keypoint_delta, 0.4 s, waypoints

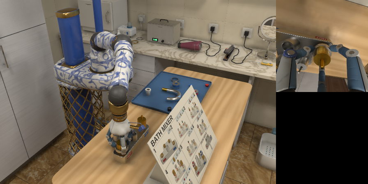R -81 743 793, 0 100 1, -73 1 -69, 50, tips 0 -33 146, 29 16 146, -29 16 146. Base. Camera 810, -1 52 86, 100 2 0

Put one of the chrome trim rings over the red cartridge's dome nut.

R500511500489500490511499510t500511497i485492494m516492494 B500500500
